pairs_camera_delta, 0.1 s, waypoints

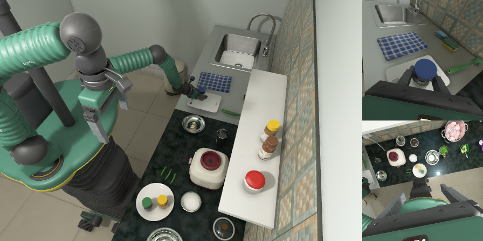R -182 2 624, 0 62 79, -30 75 -59, 110. L 150 -181 1570, 65 8 75, 53 67 -53, 51. Camera 1221, 0 -62 -79

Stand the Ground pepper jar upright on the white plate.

R: position x=-2 y=+1 z=-1 rotation rx=+0.1 ry=+0.1 rz=-0.1 | L: position x=-10 y=-18 z=-88 rotation rx=+0.1 ry=-0.2 rz=+0.2 grip=-10
